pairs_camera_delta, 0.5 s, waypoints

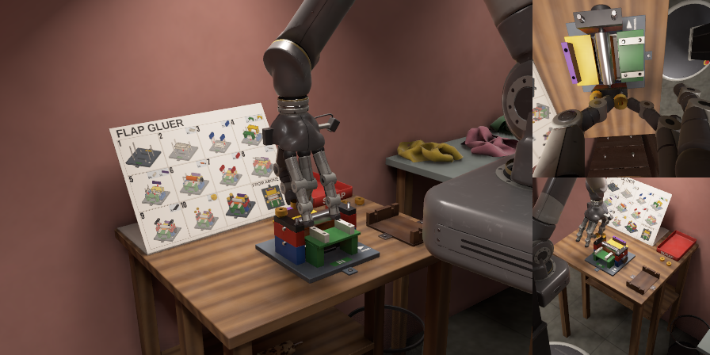R 61 41 1114, 5 95 32, 43 27 -86, 19, tips 0 -23 175, 30 95 176, 0 19 177, -30 100 174. Base. Camera 547, -4 -95 -32

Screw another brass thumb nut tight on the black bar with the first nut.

position x=-1 y=+12 z=+2 rotation rx=-0.2 ry=+0.0 rz=+0.4 grip=-13 thumb thumb_x=+0 thumb_y=+11 thumb_z=-3 index index_x=+0 index_y=+0 index_z=+0 middle middle_x=+0 middle_y=-15 middle_z=-6 ring ring_x=+0 ring_y=+0 ring_z=+0 | base forward=+0 left=+0 turn_left=+0.0
